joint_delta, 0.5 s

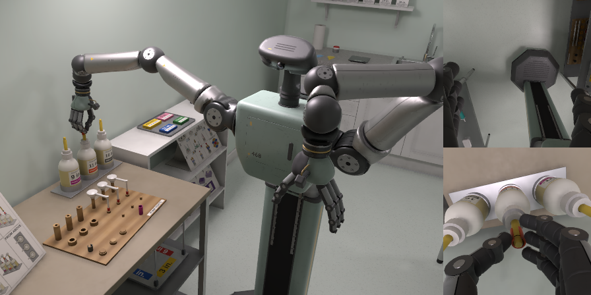R joints 4 117 -50 52 -64 52 49, 201 -853 243, 8 0 -100, 99 6 8, 13, tips 0 -15 145, 23 12 146, 0 16 147, -23 12 146. L joints 163 34 -133 113 -78 54 -119, 425 234 420, 0 0 -100, 0 -100 0, 126, tips 0 76 145, 23 -74 147, 0 -74 147, -23 -74 147. Torso joints 713. Base. Camera 1174 481 940, -75 -49 -44, -56 82 5

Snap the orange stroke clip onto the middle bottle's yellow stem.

R535479490517506455510487t500503499i500500500m500495498r500500500 B500500500
